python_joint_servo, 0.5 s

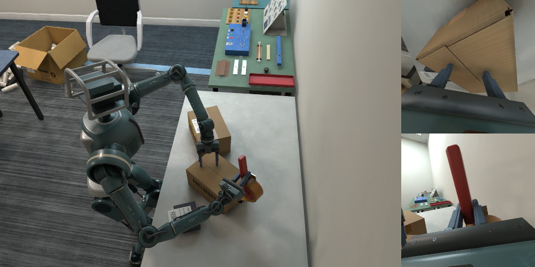R joints 41 46 -44 85 -7 23 -125, 629 -190 296, 69 70 21, 66 -72 21, 22. L joints 109 16 -127 92 -52 35 141, 472 -29 163, 2 -47 -88, 100 0 2, 70. Torso joints 392. Base. Camera 445 -1048 1496, 0 68 -73, 100 -3 -4
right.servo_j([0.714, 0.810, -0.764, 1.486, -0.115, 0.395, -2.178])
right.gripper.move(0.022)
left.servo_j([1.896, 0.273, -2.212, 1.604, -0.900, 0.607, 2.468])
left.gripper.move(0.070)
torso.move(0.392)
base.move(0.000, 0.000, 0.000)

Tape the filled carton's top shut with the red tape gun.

right.servo_j([0.676, 0.809, -0.746, 1.538, -0.119, 0.362, -2.196])
right.gripper.move(0.000)
left.servo_j([1.865, 0.263, -2.208, 1.581, -0.891, 0.623, 2.449])
